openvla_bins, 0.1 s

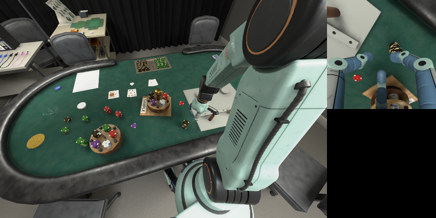R 199 37 681, -1 57 82, -95 24 -18, 35, tips 0 -26 147, 22 13 147, -22 13 147. Base. Camera 1477, 0 -56 -83

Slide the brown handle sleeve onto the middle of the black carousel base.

146 125 132 128 128 128 63 128 128 128 128 128 128 128 128 128 128 128 128
